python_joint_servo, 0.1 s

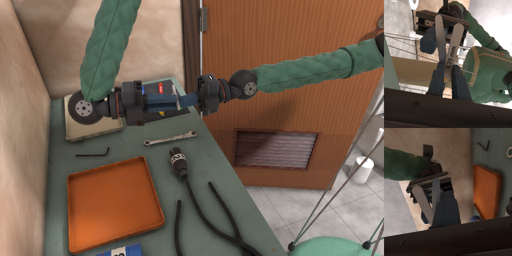R joints 35 -1 -89 88 48 -4 71, 415 514 160, 0 100 -7, 10 -7 -99, 0. L joints 87 21 142 98 53 113 54, 381 530 193, -17 -98 -7, -11 -6 99, 13. Torso joints 886. Camera -216 677 612, 73 -24 -64, -34 -94 -3
right.servo_j([0.607, -0.016, -1.560, 1.543, 0.831, -0.066, 1.242])
right.gripper.move(0.000)
left.servo_j([1.523, 0.361, 2.480, 1.712, 0.919, 1.967, 0.936])
left.gripper.move(0.013)
torso.move(0.886)

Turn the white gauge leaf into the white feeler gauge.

right.servo_j([0.608, -0.012, -1.541, 1.564, 0.829, -0.089, 1.245])
left.servo_j([1.522, 0.360, 2.480, 1.711, 0.918, 1.967, 0.937])
left.gripper.move(0.009)
